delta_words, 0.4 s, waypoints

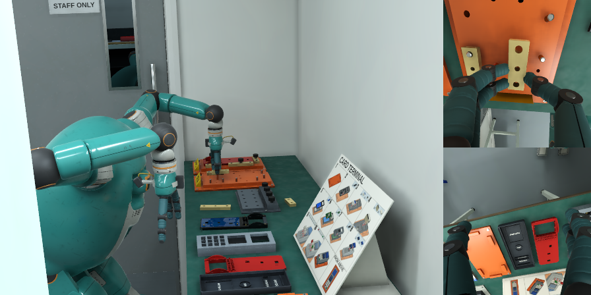R -157 549 1334, 0 100 1, 12 -1 99, 126, tips 0 -75 146, 12 74 147, -12 74 147. L -42 655 2156, 0 100 5, 7 5 -100, 17, tips 0 17 144, 12 -17 146, -12 -18 146. Base. Camera 720, -1 25 97, 100 4 0

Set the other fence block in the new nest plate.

R right 0 L down 16 near 1 tipaway 0 close 15t500469482i500527487m500525488
